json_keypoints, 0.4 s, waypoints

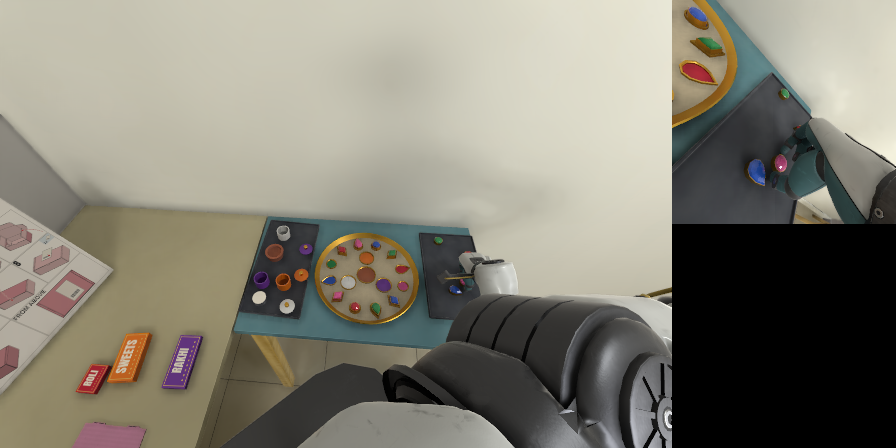R 174 -589 800, -11 -13 -99, 77 -64 0, 17, tips 15 24 124, 15 70 126, 6 44 74, -10 40 66, -22 39 59. Base. Head -36 50. Camera 51 -51 1547, 52 -37 -77, -58 -81 0
{"arm": {"points": [187.4, -573.2, 918.7, 159.4, -576.6, 800.5, 188.0, -600.7, 800.4], "thumb": [15.4, 24.4, 124.2], "index": [15.4, 70.0, 125.5], "middle": [6.2, 43.6, 73.9], "ring": [-9.9, 40.0, 66.2], "little": [-21.7, 38.9, 59.2]}, "base": [0.0, 0.0, 0.000], "head": [-0.623, 0.872]}

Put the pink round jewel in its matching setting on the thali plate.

{"arm": {"points": [187.6, -573.0, 918.0, 162.7, -579.5, 799.9, 185.1, -598.0, 799.8], "thumb": [15.5, 30.2, 124.2], "index": [15.5, 62.7, 125.6], "middle": [6.4, 43.5, 73.7], "ring": [-10.0, 40.2, 65.7], "little": [-21.2, 39.1, 59.0]}, "base": [0.0, 0.6, 0.001], "head": [-0.615, 0.872]}
